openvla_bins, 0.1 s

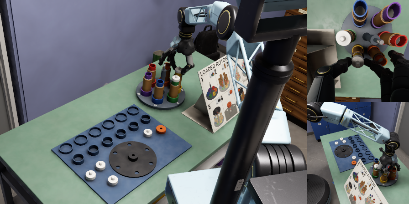R 126 -165 1817, -11 78 62, -72 -49 50, 30, tips 0 -28 175, 30 95 176, 0 25 177, -30 94 177. Camera 2007, 10 -78 -62

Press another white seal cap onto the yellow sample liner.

128 129 129 127 128 128 25 128 128 128 128 128 128 128 128 128 128 128 128
